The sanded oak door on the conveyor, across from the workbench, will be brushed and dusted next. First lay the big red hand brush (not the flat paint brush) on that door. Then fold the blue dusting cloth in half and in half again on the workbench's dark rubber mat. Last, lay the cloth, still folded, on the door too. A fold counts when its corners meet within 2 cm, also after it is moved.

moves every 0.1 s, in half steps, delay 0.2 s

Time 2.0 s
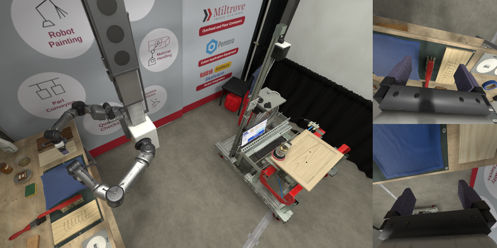C549 R258800442500600500444500583094e269766522 L324799380500600500556500417094e394766340

hold
B505500500
B516500500
B532500500
B546500500
B556499499
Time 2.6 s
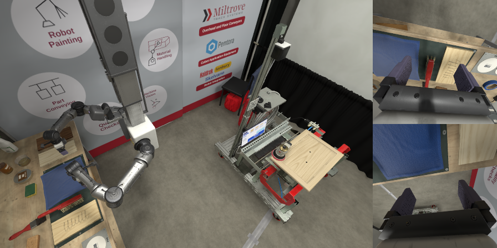C549 R256800440500600500444500583094e267766521 L322800378500600500556500417094e392766338

B558499499
B555500499
B545500500
B532500500
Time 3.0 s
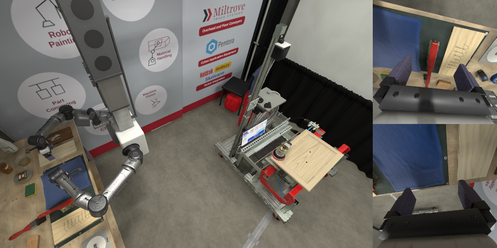C549 R235800427500600500444500583094e249766509 L301799365500600500556500417094e374766326

B516500500
hold
hold
hold
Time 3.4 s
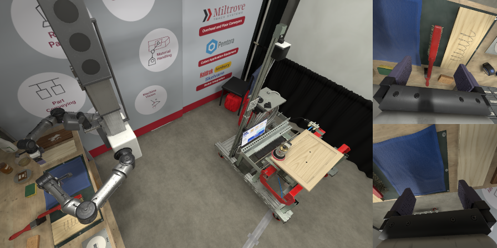C549 R225799420500600500444500583094e237766501 L291799358500600500556500417094e362766318

hold
hold
hold
hold
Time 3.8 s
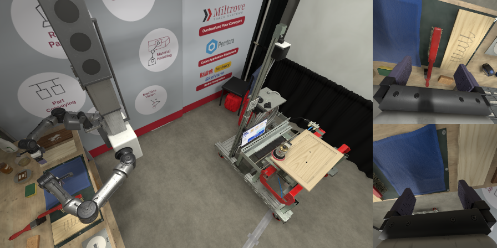C549 R226800421500600500444500583094e238766501 L292799359500600500556500417094e362766318

R514508483 L505502496500506500500
R531516462500500500494 L511502491500514500492
R549526438 L522504486500524500500
R558532425500500500489 L529508481500532500486
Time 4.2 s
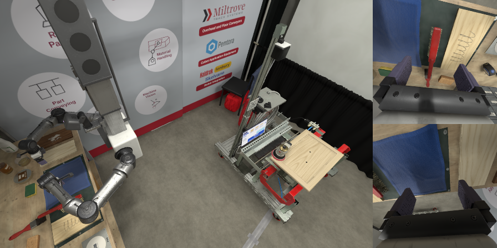C549 R228801419500600500444500583094e237766500 L293800358500600500554500416094e363767318

R564534418e508508422 L532510479500536500500
R565534416500500500487e513506422 L531508477500538500490
R566534418 L531508477500538500500
R566536418500502500496 L530508478500536500494
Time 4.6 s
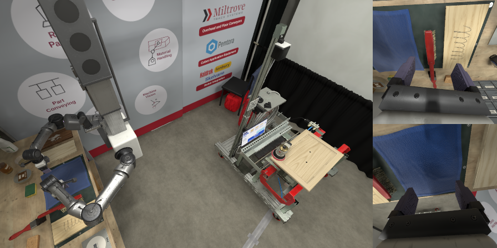C549 R240807403500600500444500583079e238768487 L299801354500600500533500405076e368769316

R566534418 L530508480500536500500
R566534418500500500496 L532508479500536500495
R566534418e536514416 L531508477500536500500
R566536418e542512418 L531508477500536500494
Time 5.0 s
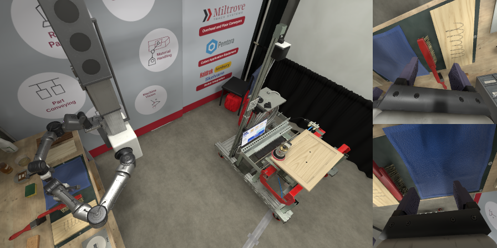C549 R254815386500600501445499583071e243771468 L305803349500600500506500400065e376771313

R566534418e547516420 L531508477500536500500
R566534418e553520419 L532508479499538498495
R564534418e560522418 L530508480499536498500
R561534422e563520426 L530508480500536500494
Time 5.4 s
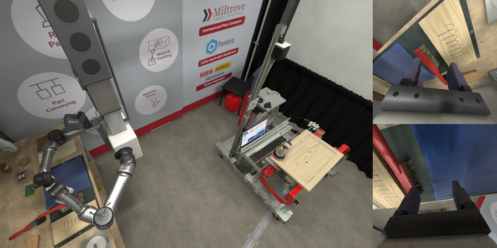C549 R267821370500600501445499583071e252774450 L311804345500600500482500402057e384773312

R550526436 L531508477500536500500
R537518455 L531508477500538500494
R518510477 L530508478500538500500
L530508480500536500495
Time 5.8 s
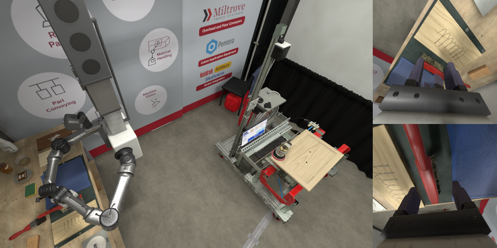C549 R280828353500600501445499583071e265778434 L319806340500600500454500411042e392775311

L530508480500536500500
L530508478500536500495
L530508478500534500500
L529506481500532500500
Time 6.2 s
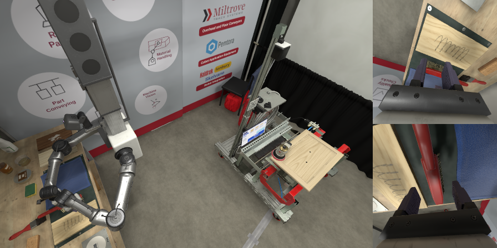C549 R282829351500600501444499583071e268779432 L325808336500600500431500427031e400777311

L520506486500524500500
L512504492500514500500
L505502498500506500500
L502500499500502500497
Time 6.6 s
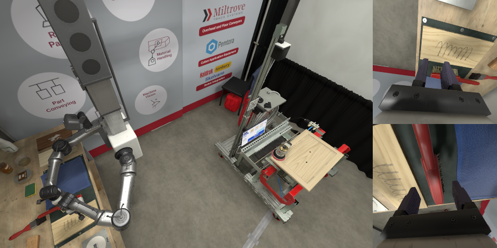C549 R282829351500600500444500583071e268779432 L330809332500600500418500443030e407778312

L500500500500500500497
L500500500500500500497
hold
hold
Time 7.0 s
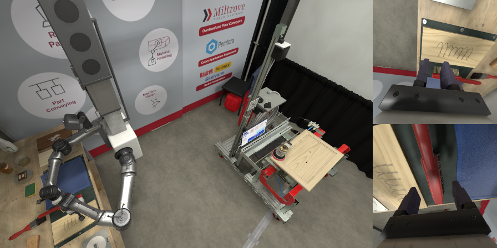C549 R282829351500600500444500583071e268779432 L331809332500600500417500444027e408778312

hold
R500522500497500499494
R502544499497500499488
R502560499
R502562499500502500489
R499556498
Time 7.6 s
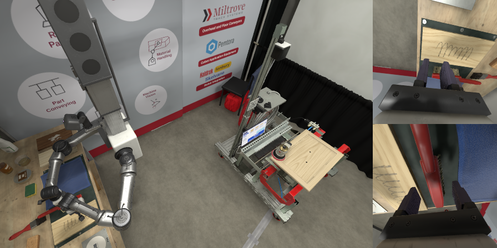C549 R282833351500600499445501583067e267782432 L331809332500600500417500444027e408778312

R500544500500500500500
R500524500
R500508500
hold
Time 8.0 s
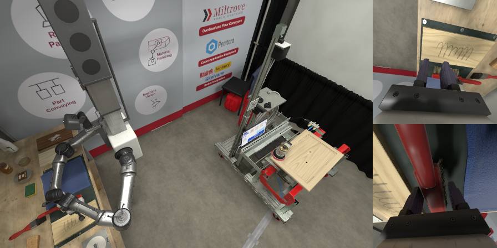C549 R282845351500600500445501584056e268789431 L331809332500600500417500444027e408778312

R500500500500500500460
R500500500500500500460
R500500500500500500460
R500500500500500500460
R500498500500500500460
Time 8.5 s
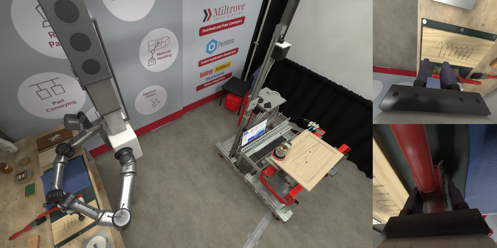C549 R282846351500600499445501583050e268790431 L331809332500600500417500444027e408778312

R500500500500500500463
hold
hold
hold
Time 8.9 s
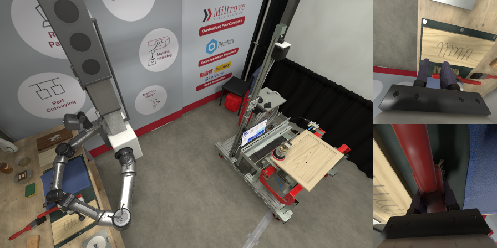C549 R282846351500600499445501583036e268790431 L331809332500600500417500444027e408778312

hold
R500472500e498478496
R498444501e494460501 Le500492500
R496412500
R494396505
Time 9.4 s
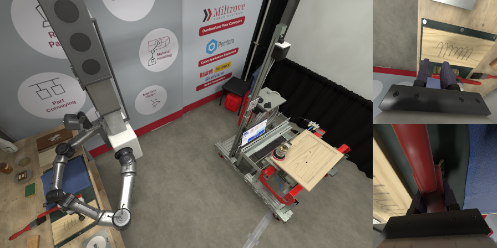C549 R282845351500600500445500583036e268788431 L331809332500600500417500444027e408779312

R484396523
R470412546 L498500501
R452440570e444458565
R441464584 L498500501
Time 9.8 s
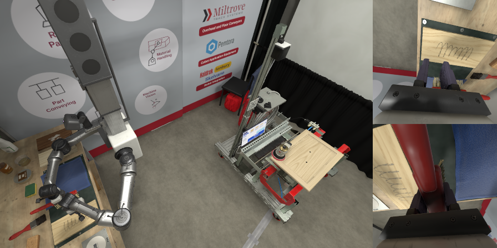C549 R281827352500600499445501583036e265777434 L331809332500600500417500444027e409777312

R437480590
R439484593
R437486594
R435486593e454490598
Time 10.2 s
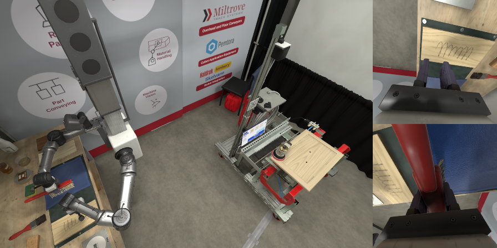C549 R269815369500600499445501583036e253771450 L330809332500600500417500444027e408778312

R435486593
R436486592
R438488592
R436486592
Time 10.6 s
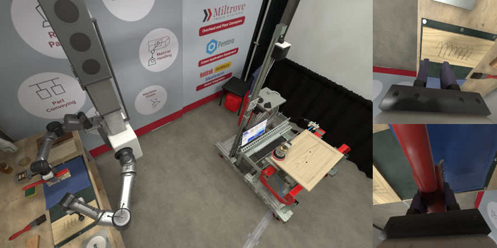C549 R256812389500600499445501583036e242770470 L330809332500600500417500444027e408778312

R436486592e485492592
R438486592
R438486592503498501500
R438484592
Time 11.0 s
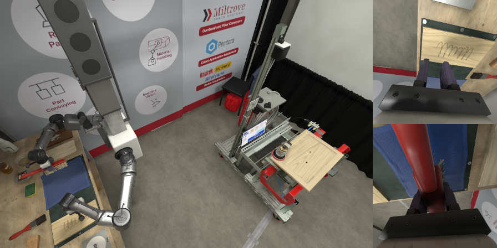C549 R243810408500600499445501583036e237770490 L330809332500600500417500444027e408778312

R441484588
R443486583
R456490564e507496554
R472492539e506496537
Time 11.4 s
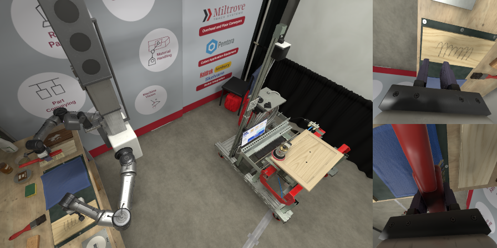C549 R230807428500600500444500583036e237770508 L330809332500600500417500444027e409777312

R488496517e503496516
hold
R500500500
hold
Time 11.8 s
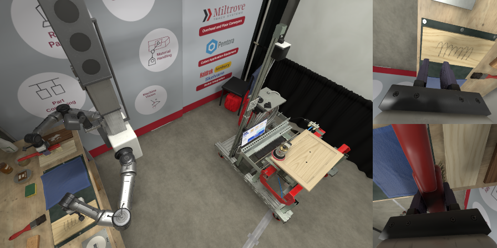C549 R223805437500600500444500583036e238770517 L330809332500600500417500444027e409777312

hold
B499500498
B498500495
B497500492
B495500488
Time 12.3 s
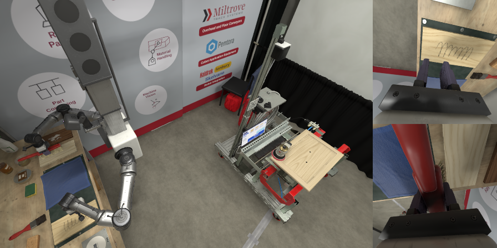C549 R223805438500600500444500583036e238769517 L330809332500600500417500444027e408777312

B494500484
B492500481
B491500478
R500498500 B489499474
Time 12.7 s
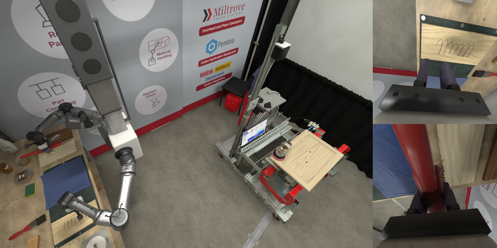C549 R224805444500600500447500585036e242769523 L328809334500600500415500447027e405777312

B487499471
B484499467
B482498464
B480497461
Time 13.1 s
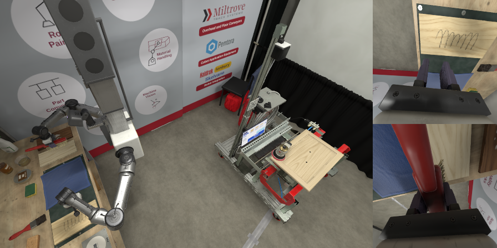C549 R227805457500600500453500588036e250769535 L322809341500600500411500454027e398777312

B478497458
B475496455
B472494452
B469492450
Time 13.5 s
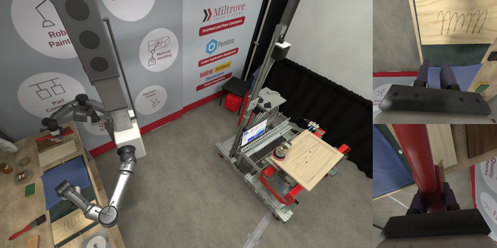C549 R234805479500600500464500593036e266769553 L316809352500600500407500464027e387777315

B466490447
B463487444
B461485442
B459482440
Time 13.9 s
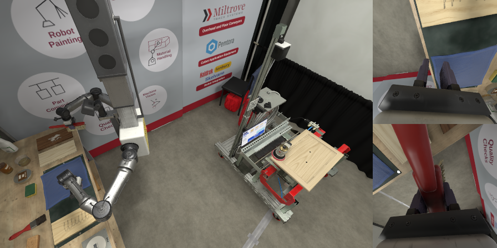C549 R248805508500600500478500598036e291769577 L310809371500600500402500478027e376777324

B456479438
B453475435
B452471433
B451467431
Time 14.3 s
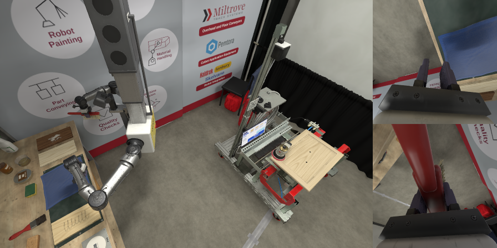C549 R272805543500600500495500600036e327769604 L309809398500600500400500495027e366777340

B450462430
B450458430
B449454428
B450450427
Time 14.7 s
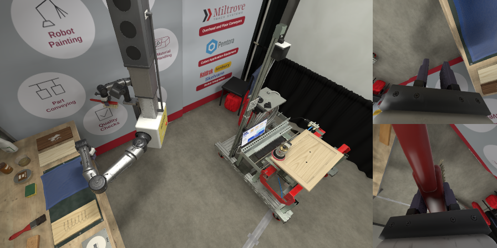C549 R307805584500600500515500599036e372769632 L314809433500600500401500515027e358777366

B452444425
B454440424
B455437423
B458434423
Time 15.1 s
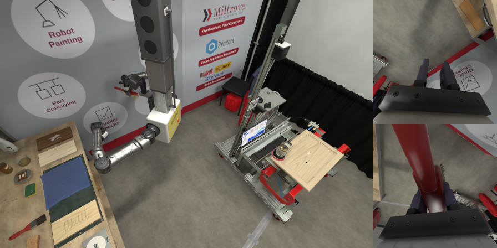C549 R353805624500600500536500593036e427769658 L328809476500600500407500536027e356777401

B463431424
B467429424
B470428423
B475427423
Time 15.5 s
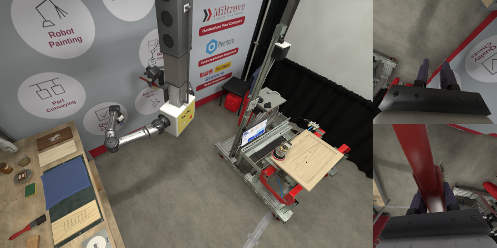C549 R408806663500600500556500583036e487769679 L350809524500600500417500556027e360777445

B480426424
B484426425
B488427425
B493429426
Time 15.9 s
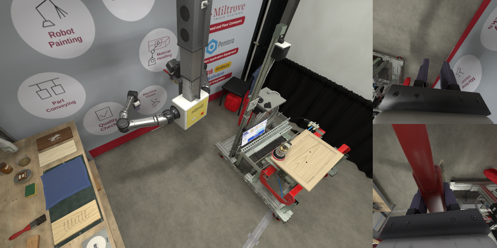C549 R467805695500600500573500568036e547770693 L379809573500600500432500573027e371777493

B497430426
B500433428
B504436430
B507440431
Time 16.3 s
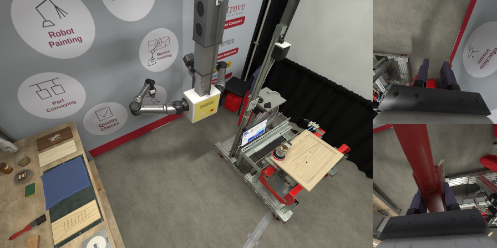C549 R524805719500600500586500550036e603769698 L412809619500600500450500587027e387777542

B510443432
B512448434
B513452436
B514456438
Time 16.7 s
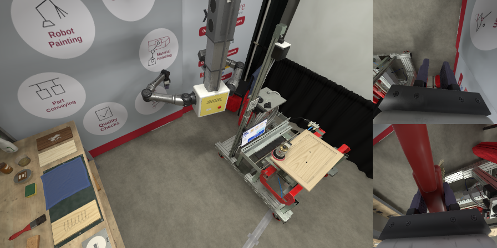C549 R570805731500600500594500534036e649769697 L442809653500600500466500594027e406777588

B516460441
B516463442
B515467445
B516471448
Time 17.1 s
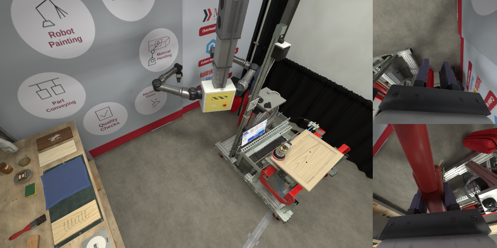C549 R620805737500600500599500514036e685769689 L478809688500600500486500599027e426777627

B516474450
B514477453
B513481456
B513484459
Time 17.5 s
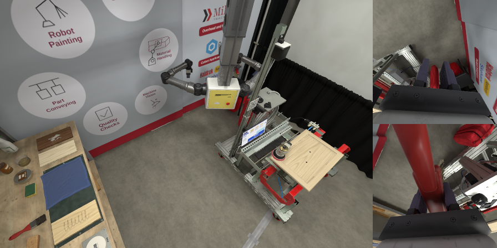C549 R654805737500600500600500498036e710770679 L506809710500600500502500600027e444777657

B512486462
B510487466
B509489469
B508492472
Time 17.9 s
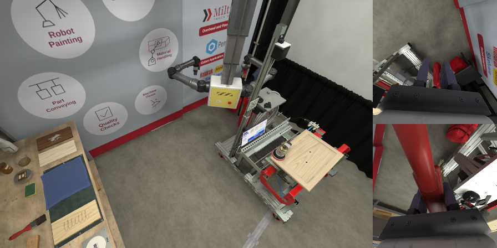C549 R677805733500600500599500486036e726769668 L527809724500600500514500599027e460777680

B507493475
B506494479
B505495482
B504497486
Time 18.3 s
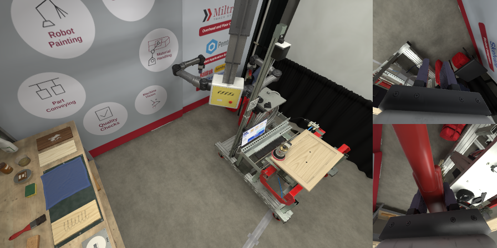C549 R692805728500600500597500477036e735769659 L541809732500600500523500597027e471777693

B503498489
B502498493
B501499496
B502498495
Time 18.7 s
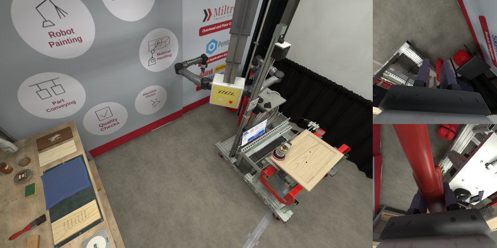C549 R699805725500600500596500473036e739769655 L549809736500600500527500596027e476777701

B507494486
B514488471
B522482456
B529478444
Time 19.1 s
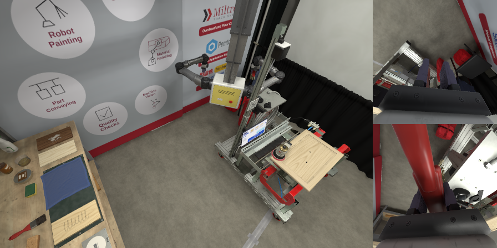C549 R702806723500600500596500471036e741769652 L552809737500600500529500596027e480777704

B534476435
B538475429
B541475426
B543477425
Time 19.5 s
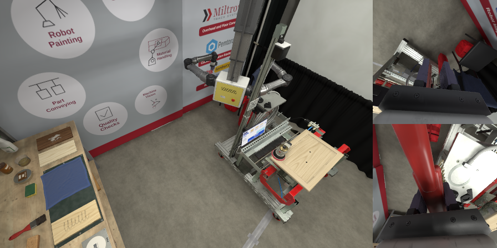C549 R730805715500600500590500456036e757769638 L584809752500600500544500590027e507777730

B543481428
B539486435
B534489444
B527492455
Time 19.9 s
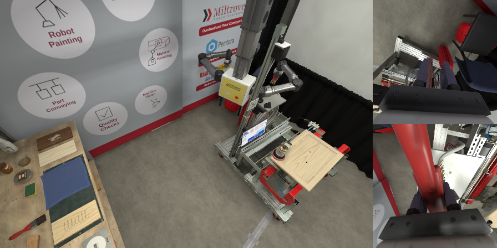C549 R761805700500600500580500440036e775769618 L625809765500600500560500580027e550777761

B518496469
B509498484
hold
hold
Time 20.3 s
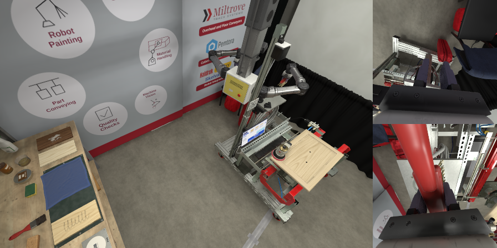C549 R784805686500600500569500428036e782769605 L660809772500600500572500569027e579777778

hold
hold
hold
hold
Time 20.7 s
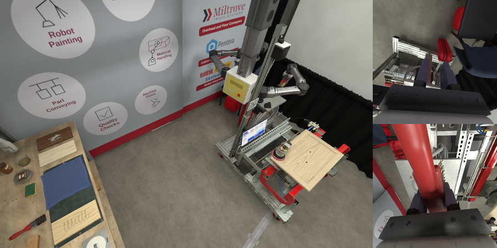C549 R783805685500600500569500427036e782769605 L660809772500600500573500569027e580777779

hold
R501500497
R507502477500506500500
R514506452500512500500
R523510424500518500500
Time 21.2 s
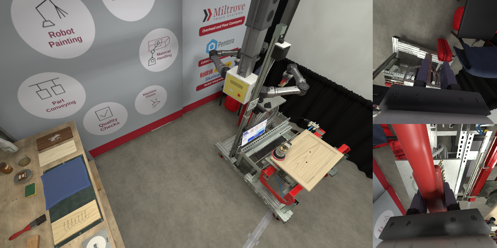C549 R784805685500600500569500427036e782770604 L660809772500600500573500569027e580777779

R527514404500522500500
R529516395500526500500
R531516394500526500500
R531514394498526501500
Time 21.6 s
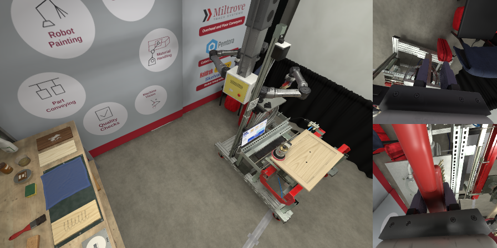C549 R788808671500600500559500419036e781772590 L660809772500600500573500569027e580777779

R531514394498526501500e468506409
R529516395500526500500
R529514395500526500500
R527514394500526500500
